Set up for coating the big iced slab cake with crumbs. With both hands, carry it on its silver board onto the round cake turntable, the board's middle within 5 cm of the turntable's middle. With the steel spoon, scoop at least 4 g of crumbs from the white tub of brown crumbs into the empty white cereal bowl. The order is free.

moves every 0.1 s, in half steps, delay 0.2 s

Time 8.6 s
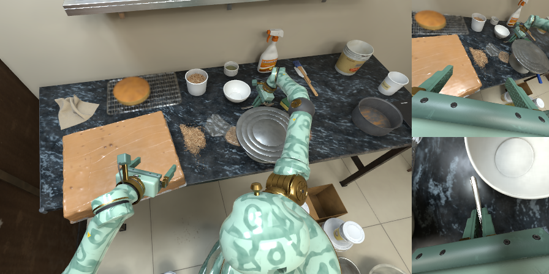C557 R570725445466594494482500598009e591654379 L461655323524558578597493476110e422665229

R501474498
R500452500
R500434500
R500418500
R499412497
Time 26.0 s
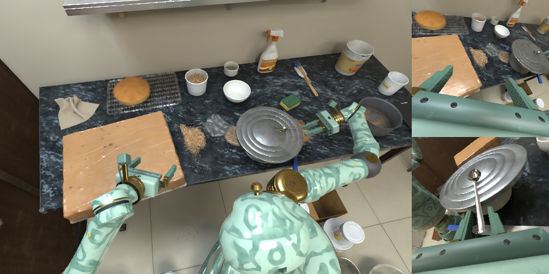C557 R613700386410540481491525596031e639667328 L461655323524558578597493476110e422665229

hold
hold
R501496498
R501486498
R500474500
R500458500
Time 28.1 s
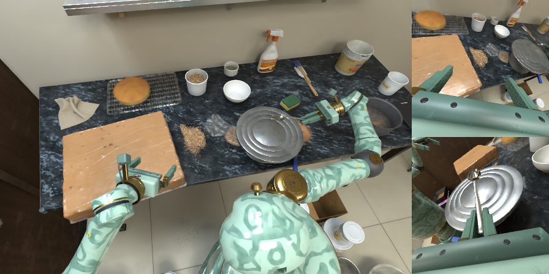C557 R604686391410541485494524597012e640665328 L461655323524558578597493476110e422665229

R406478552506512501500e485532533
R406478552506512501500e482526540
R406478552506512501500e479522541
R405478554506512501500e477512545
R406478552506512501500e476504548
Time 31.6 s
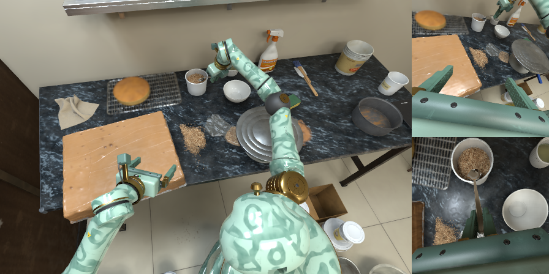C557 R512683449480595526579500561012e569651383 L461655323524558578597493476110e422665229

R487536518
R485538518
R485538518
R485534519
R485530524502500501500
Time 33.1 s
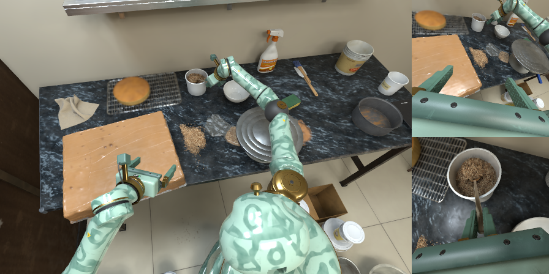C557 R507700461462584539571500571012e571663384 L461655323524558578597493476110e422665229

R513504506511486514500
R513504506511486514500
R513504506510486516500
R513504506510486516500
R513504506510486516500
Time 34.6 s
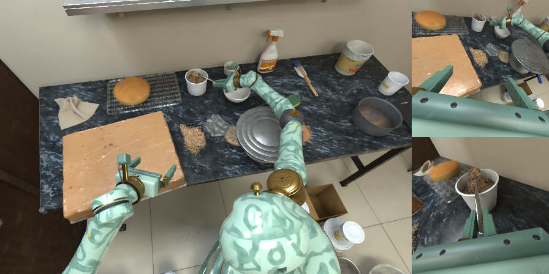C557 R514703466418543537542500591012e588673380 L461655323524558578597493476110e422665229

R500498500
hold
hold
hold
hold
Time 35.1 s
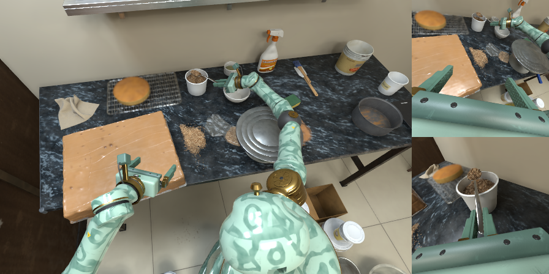C557 R515703467416541536540500592012e587674380 L461655323524558578597493476110e422665229

R512498497
R525496494500498500500
R544494489500496500500
R557494486500494500500
R567494482500494500500
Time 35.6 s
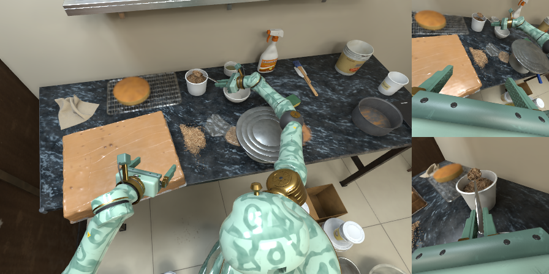C557 R519703466416541535539500592012e591673379 L461655323524558578597493476110e422665229

R572494482500494500500
R574494483498494499500
R574494483498494499500
R576496482501494498500
R576496482501494498500
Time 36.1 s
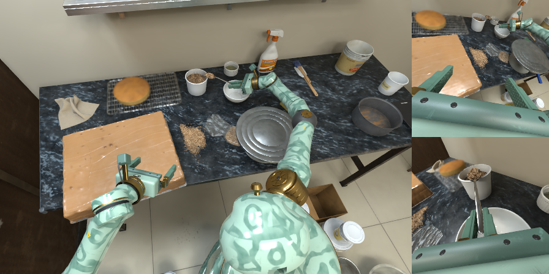C557 R538702462414541531534500594012e601667375 L461655323524558578597493476110e422665229

R574494481498494499500
R574494483498494499500
R574496483499494497500
R574496483
R574496481499496497500
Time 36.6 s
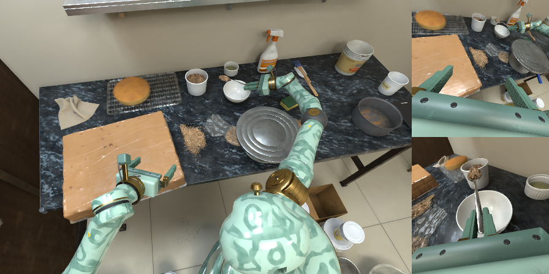C557 R558701457413542526529500596012e606661372 L461655323524558578597493476110e422665229

R572496482498494495500
R555498485494494484500
R538500489493496473500e506494496
R523500493496498465500
R512498497501496465500
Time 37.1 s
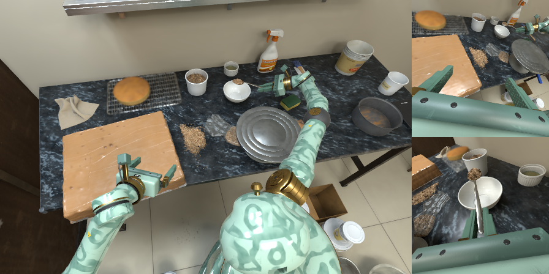C557 R573700454416550522525500597012e607660372 L461655324524558578597493476110e422665229

R504500502515490467500
R497500507530484472500
R497496507538482474500
R497494507538480474500
R495496506538480474500
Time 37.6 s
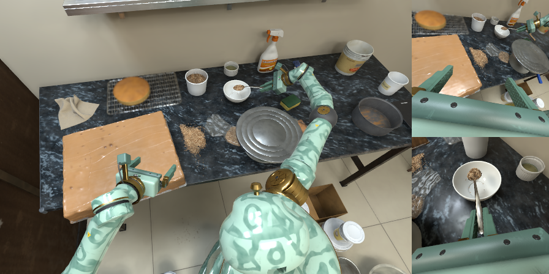C557 R575701454433570524515481597012e609654369 L461655324524558578597493476110e422665229

R494496508538480475500
R494496508540480474500
R496494509538480474500
R494494508538480474500
R495494506538482475500
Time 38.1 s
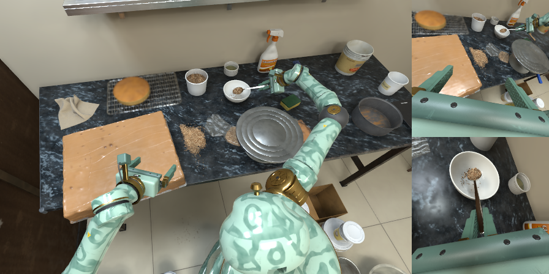C557 R574700456445574539489447584012e614648365 L461655323524558578597493476110e422665229

R495494506531484479500
R496494505526486481500
R497496503519490487500
R499498502515492491500
hold
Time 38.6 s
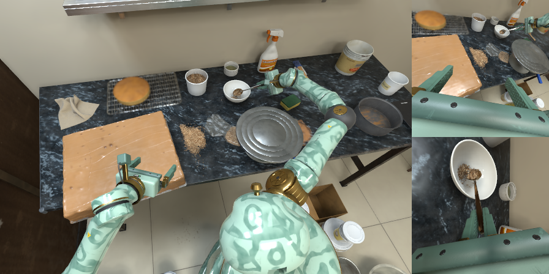C557 R572699458454570554464430561012e617644361 L461655323524558578597493476110e422665229

hold
hold
hold
hold
hold
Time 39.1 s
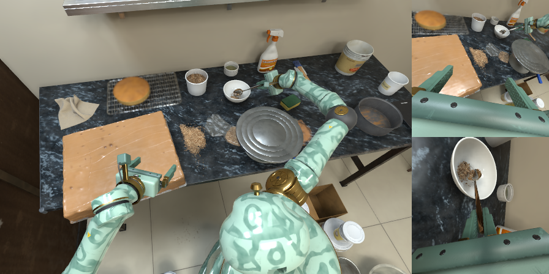C557 R572699459454569555462428558012e617644361 L461655323524558578597493476110e422665229

R502484496492506503500
R506466496484512506500
R510442492473520512500
R509428489463528518500
R495426487458538520500
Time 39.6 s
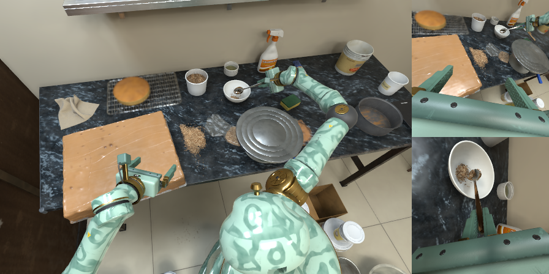C557 R573694458455573552467432566012e616642361 L461655323524558578597493476110e422665229

R473434488459542519500
R444454488463546514500
R416474486468550512500
R401490486474550510500
R395496485474550508500
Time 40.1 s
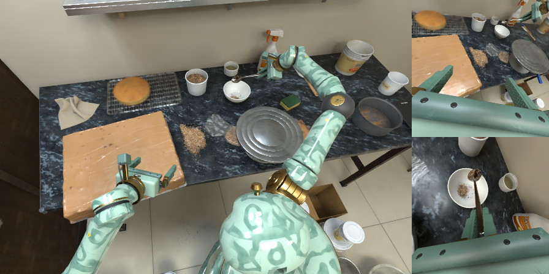C557 R566679455460583540506459591012e608631363 L461655323524558578597493476110e422665229

R395498485474550508500
R395498485476550509500
R395498485477550507500
R396498483477550507500
R396498483477548507500
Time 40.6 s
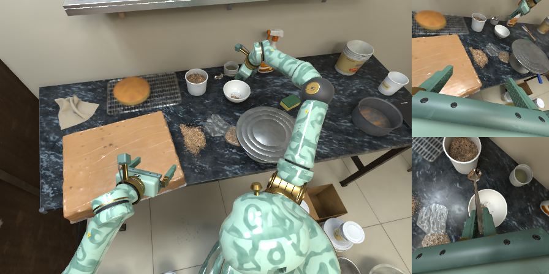C557 R535678451474590534554484583012e581618368 L461655323524558578597493476110e422665229

R401500486479544508500e407510515
R425512497484532506500e434528520
R453528507492518503500
R475534517
R483536519499502502500
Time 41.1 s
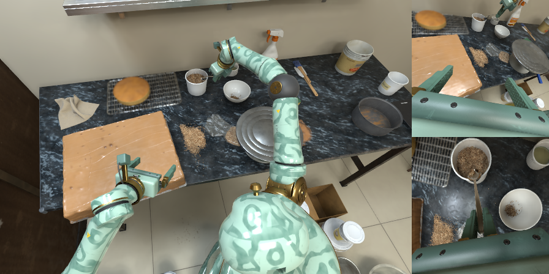C557 R512681449480594526579499562012e560622372 L461655323524558578597493476110e422665229

R487536518
R489538519
R489536519
R487538518
R485536519
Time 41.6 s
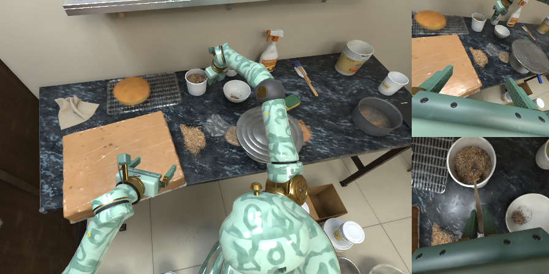C557 R508691454480595526579500561012e553631376 L461655323524558578597493476110e422665229

R486534522
R484524526504500502500
R484516526505498502500
R496508518509492509500
R507502508516488514500
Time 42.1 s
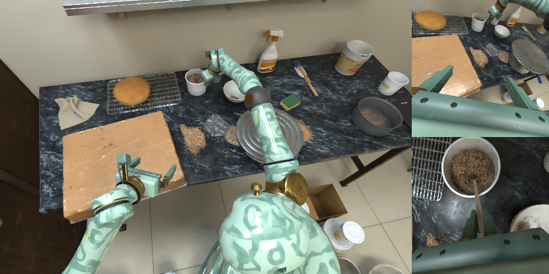C557 R504699460478594528579500562012e545643379 L461655323524558578597493476110e422665229

R515498500520486518500
R516498499520486518500
R514500498518484519500
R513502500516484518500
R514502502516484518500
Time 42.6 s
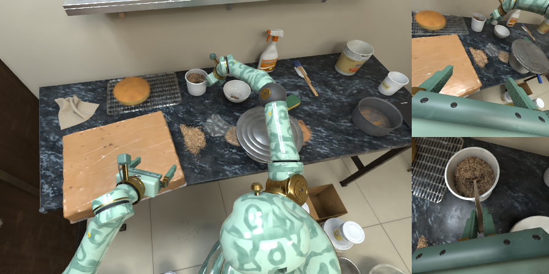C557 R507700461462584538571500571012e563636379 L461655323524558578597493476110e422665229

R515504505515482520500
R516504507515482520500
R517506510513482519500
R514506508513482519500
R514504508513484519500
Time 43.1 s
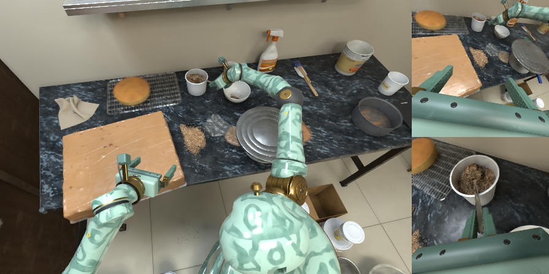C557 R510701463444572541560501580012e576642380 L461655323524558578597493476110e422665229

R511502509514486522500
R509502509513486524500
R511502509512486523500
R511500509512488523500
R507500508512488521500e495524502
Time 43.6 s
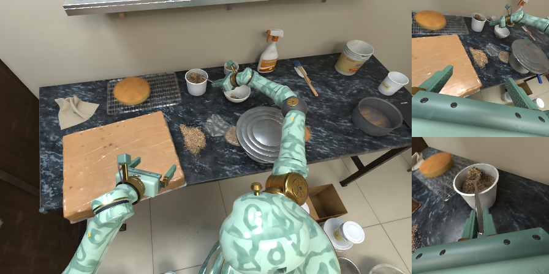C557 R513703465426555539547501588012e585655381 L461655323524558578597493476110e422665229

R506500507510490518500e485514504
R503498503507494510500
hold
hold
hold
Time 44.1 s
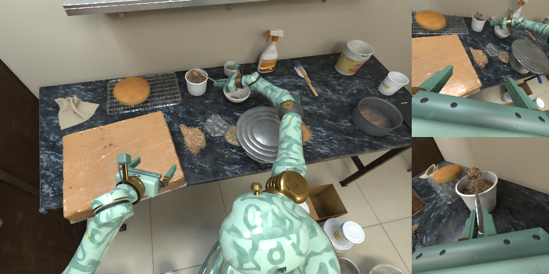C557 R514703467416540536540500592012e584661381 L461655324524558578597493476110e422665229

hold
hold
R511498496
R525496494500498500500
R544496489e530492492
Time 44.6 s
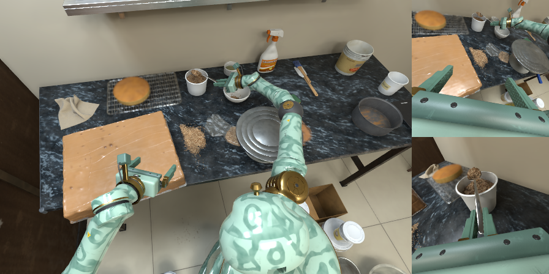C557 R515703467416540536540500592012e585661381 L461655323524558578597493476110e422665229

R559496485500496500500e538492489
R567494482500494500500
R572494482500494500500
R574494481498494499500
R574494481498494499500
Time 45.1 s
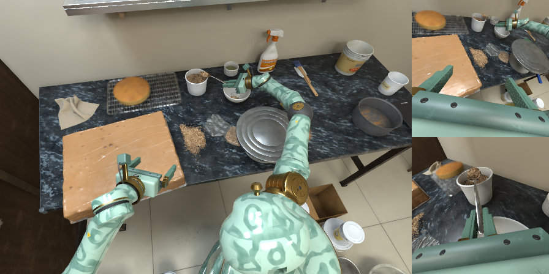C557 R530702464415541533536500593012e595661378 L461655323524558578597493476110e422665229

R572494482500494500500
R572496482500494500500
R574496481501494498500
R574494481501494498500
R574492481498494499500
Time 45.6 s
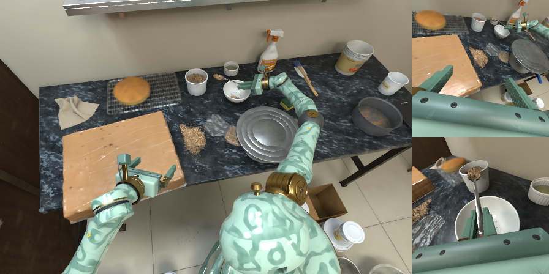C557 R548701459414542529531500595012e604666373 L461655323524558578597493476110e422665229

R574492483498494499500
R574494483499494497500
R572494482498494495500
R559496485496496485500
R542496490495498473500
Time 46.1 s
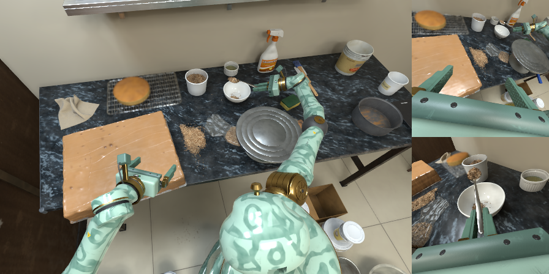C557 R567701455413544524526500596012e609670370 L461655323524558578597493476110e422665229

R523498493496498465500
R510498498501496465500
R501498503515490467500
R498496505529484469500
R497496507538482474500
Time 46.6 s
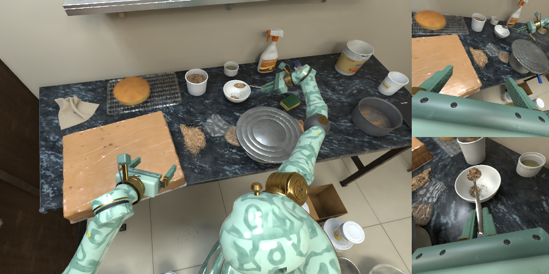C557 R575700453427565520523495597012e609667370 L461655323524558578597493476110e422665229

R495496506540480474500
R494496508538480474500
R496496509538480474500
R494494508538480475500
R495496506538480474500
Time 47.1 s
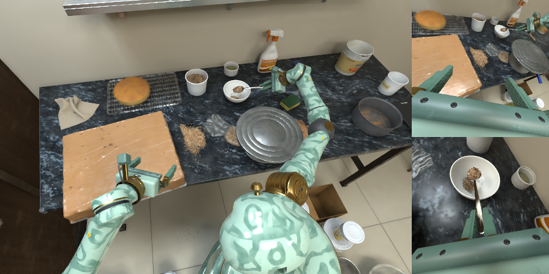C557 R574700456442574535498456590012e614671365 L461655323524558578597493476110e422665229

R495494506538480474500e517504486
R495494506538480475500
R495496506531482479500
R495496506528486482500
R496496505519490487500
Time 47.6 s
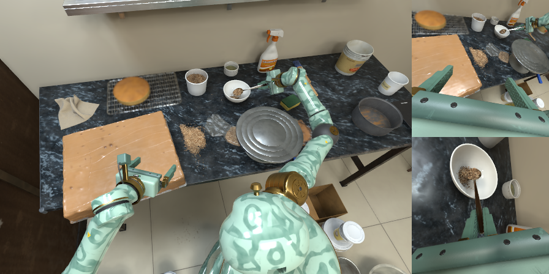C557 R573699458451572549473434570012e618672362 L461655323524558578597493476110e422665229

R499496502513494491500
R500498500507496494500
R501498498503498499500
hold
hold
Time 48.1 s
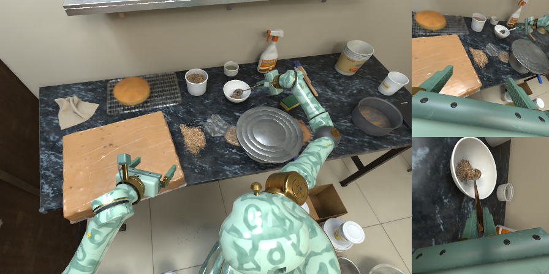C557 R572699459454570555461428558012e619674360 L461655323524558578597493476110e422665229

hold
hold
hold
hold
hold
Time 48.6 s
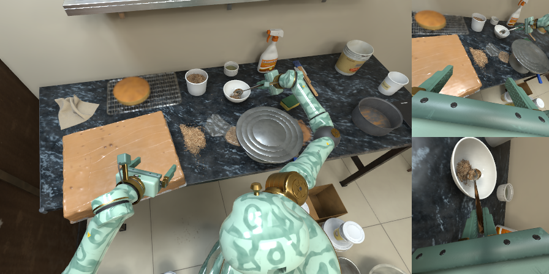C557 R572699459454570555462428558012e620674360 L461655323524558578597493476110e422665229

R503486497492506503500
R506468496483512508500
R510444493473522512500e481480522
R509426489462530516500e471472531
R495424487459538519500
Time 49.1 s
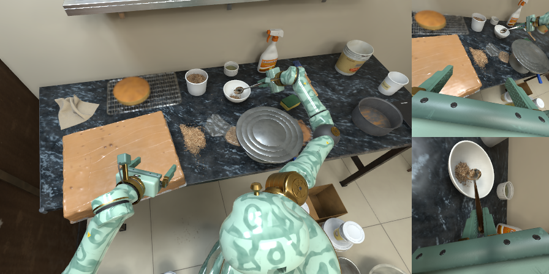C557 R573693458455573551470434569012e618671363 L461655323524558578597493476110e422665229

R473432488459542519500
R440456486462548516500
R413474484468550512500
R397490484472550509500
R395496485474550508500
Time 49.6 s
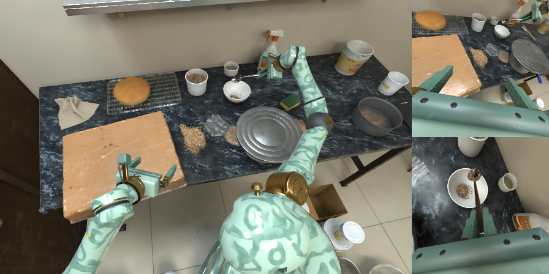C557 R563679454461583540511461592012e608663371 L461655323524558578597493476110e422665229

R393498484474550508500
R393498484475550506500
R391498483475550506500
R391498483477550507500
R396498483477548507500
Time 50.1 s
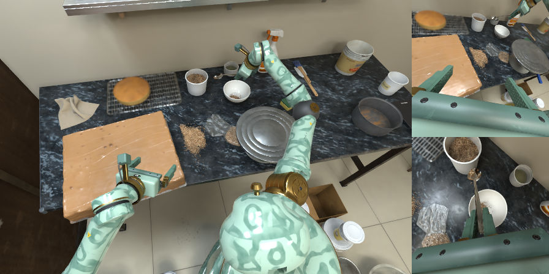C557 R534678450474590534554484583012e591653379 L461655323524558578597493476110e422665229

R404500485477546507500
R427514496484532506500e427472506
R453528507492516503500
R476534515499506502500
R485538518e478504501
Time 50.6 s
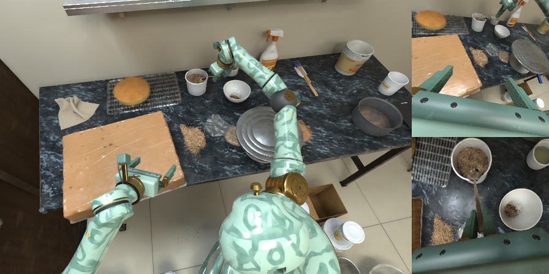C557 R513680448480594526578499562012e573646382 L461655323524558578597493476110e422665229

R487538518e479504502
R487536518e475506502
R487538518e471506502 Le500500500
R487538518e468506503
R486536520e462510502
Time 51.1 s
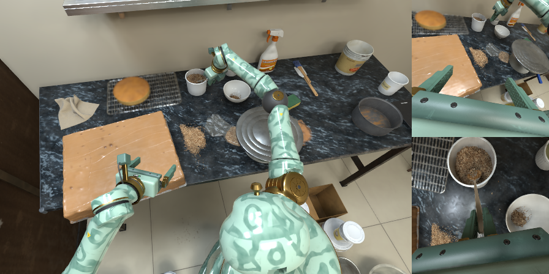C557 R508691453480594526579500561012e565647382 L461655323524558578597493476110e422665229

R484532521e457512498
R482522525501500503500
R486512526503498503500
R495506520509492509500
R507504508516488514500e574490507
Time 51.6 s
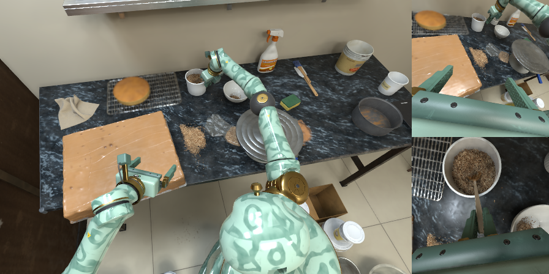C557 R504699460478594527579500562012e551651382 L461655323524558578597493476110e422665229

R515498500520486518500
R518500495520486520500
R514498498518486519500e583504496
R515500500516484518500e566504495
R516504503516482518500e555512494
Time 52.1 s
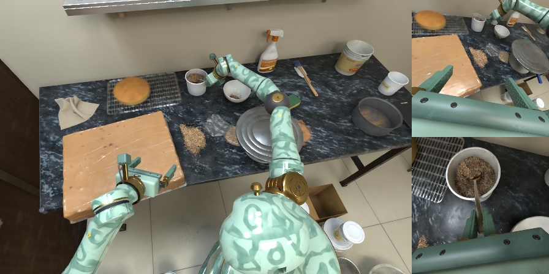C557 R507700461462584538571500571012e572650383 L461655323524558578597493476110e422665229

R517506506516482518500e552516493
R516506507513482519500e540518494
R515504507513482519500e533518495
R514504508513482519500e527520493
R514504508513484519500e522520495
